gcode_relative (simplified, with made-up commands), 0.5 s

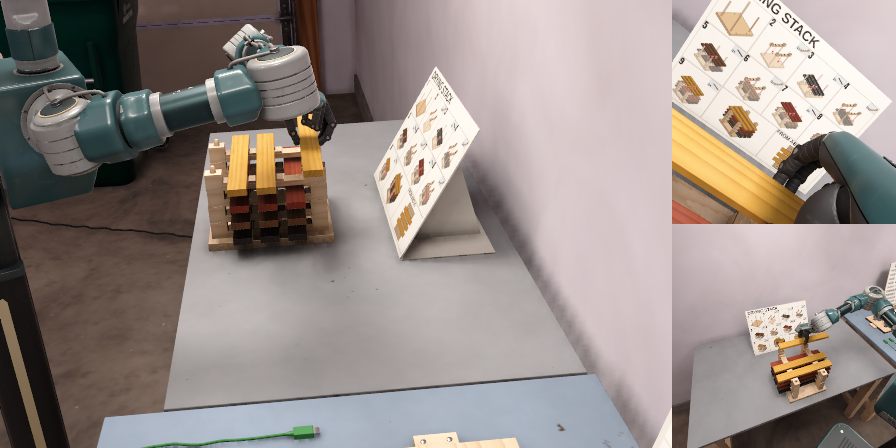R 536 -13 213, 1 1 -100, 92 -38 1, 32, tips 15 23 124, 23 70 125, 7 70 125, -10 43 56, -22 41 51. Base. Camera -92 -1406 796, 39 80 -46, 89 -46 -5

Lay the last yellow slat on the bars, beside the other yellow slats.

G91 G1 X-10.3 Y62.1 Z-28.3 A-0.1 B0.1 C-0.1 S17.2
M100 (thumb) -1.2 -5.1 2.0
M100 (index) 0.4 2.6 0.2
M100 (middle) -0.8 2.7 0.9
